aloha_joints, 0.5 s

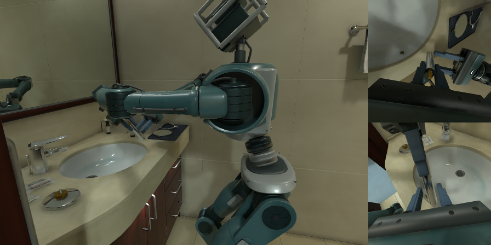R joints 95 63 -111 117 -89 23 -9, 481 -136 123, 42 66 -62, 85 -53 1, 36. L joints 88 4 -89 53 -55 78 14, 503 -96 151, -32 -53 -79, -41 -67 62, 23. Torso joints 350. Base. Camera 57 767 406, 21 -94 -25, -98 -22 -2
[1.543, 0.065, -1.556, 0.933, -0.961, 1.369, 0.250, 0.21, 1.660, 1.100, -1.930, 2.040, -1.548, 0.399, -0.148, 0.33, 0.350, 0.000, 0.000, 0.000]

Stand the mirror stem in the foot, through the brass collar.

[1.651, 0.257, -1.704, 1.058, -0.970, 1.395, 0.909, 0.00, 1.712, 1.260, -1.873, 1.917, -1.276, 0.772, -0.252, 0.20, 0.350, 0.000, 0.000, 0.000]
